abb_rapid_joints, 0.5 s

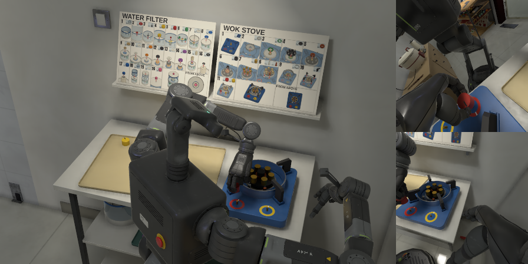R joints 81 52 -76 97 -76 60 -163, 479 -137 200, -35 36 -86, 83 55 -11, 96, tips 15 -12 123, 21 106 124, 4 106 125, -13 107 122, -28 104 102. L joints 103 41 -114 98 133 -79 -105, 366 162 136, 0 1 -100, 86 51 1, 29, tips 16 -24 124, 25 -68 126, 6 -68 125, -10 -43 56, -22 -41 51. Torso joints 302. Base. Camera -543 -887 1309, 48 68 -56, 82 -57 0
T_ROB_R: MoveAbsJ [81.0,51.9,-76.1,96.7,-76.1,60.0,-163.0], vmax, fine, tool0;
T_ROB_R: g_MoveTo 96.0;
T_ROB_R: Set_thumb [15.0,-12.0,123.1];
T_ROB_R: Set_index [21.1,105.6,124.2];
T_ROB_R: Set_middle [4.0,106.3,125.3];
T_ROB_R: Set_ring [-12.5,106.7,121.6];
T_ROB_R: Set_little [-28.1,104.4,102.2];
T_ROB_L: MoveAbsJ [103.2,40.6,-114.4,97.9,133.4,-79.0,-104.6], vmax, fine, tool0;
T_ROB_L: g_MoveTo 28.7;
T_ROB_L: Set_thumb [15.9,-24.4,124.2];
T_ROB_L: Set_index [25.0,-68.1,125.7];
T_ROB_L: Set_middle [6.0,-68.0,125.0];
T_ROB_L: Set_ring [-9.8,-42.8,55.5];
T_ROB_L: Set_little [-22.0,-41.5,50.9];
Set_torso [301.8];
Set_base [0.0,0.0,0.0];

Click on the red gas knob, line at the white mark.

T_ROB_R: MoveAbsJ [81.2,52.0,-76.0,96.9,-76.0,60.1,-162.8], vmax, fine, tool0;
T_ROB_L: MoveAbsJ [99.2,35.0,-115.3,94.4,131.6,-78.3,-109.5], vmax, fine, tool0;
T_ROB_L: g_MoveTo 13.7;
T_ROB_L: Set_thumb [20.7,-59.5,110.1];
T_ROB_L: Set_index [21.4,-47.6,119.1];
T_ROB_L: Set_middle [5.4,-51.5,118.2];
T_ROB_L: Set_ring [-10.0,-42.2,55.9];
T_ROB_L: Set_little [-21.3,-40.6,51.8];
Set_torso [299.8];
